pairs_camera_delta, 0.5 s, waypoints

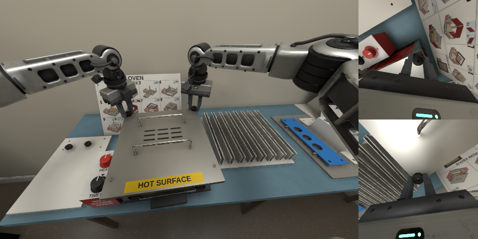R 66 -53 523, 0 73 68, -96 -20 21, 25. L -213 -28 493, 0 74 67, 53 -57 63, 27. Base. Head -8 42. Camera 1346, 0 -74 -67

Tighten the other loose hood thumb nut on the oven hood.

R: position x=+2 y=+2 z=-2 rotation rx=-0.6 ry=+31.7 rz=+28.6 grip=-25 | L: position x=+1 y=+1 z=-1 rotation rx=-0.2 ry=+31.8 rz=+28.7 grip=-27 | base forward=+0 left=+0 turn_left=+0.0 | head pan=+0.1 tilt=-0.2
